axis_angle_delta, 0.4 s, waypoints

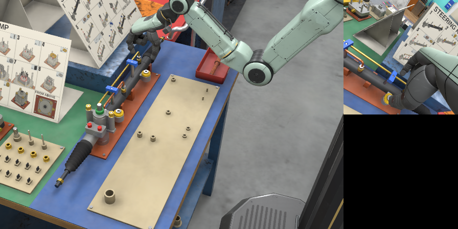R 690 -41 1088, 2 -1 -100, 100 -8 2, 39, tips 20 16 149, 20 96 150, 8 52 89, -13 48 79. Camera 276 1249 2034, 16 -72 -68, -96 -26 5

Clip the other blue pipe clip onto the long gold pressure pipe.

position: -9.4 -1.9 1.9; rotation: 0.44 0.90 -0.01 1.2; gripper: 3.9; thumb: 0.0 0.0 0.0; index: 0.0 0.0 0.0; middle: 0.0 0.0 0.0; ring: 0.0 0.0 0.1
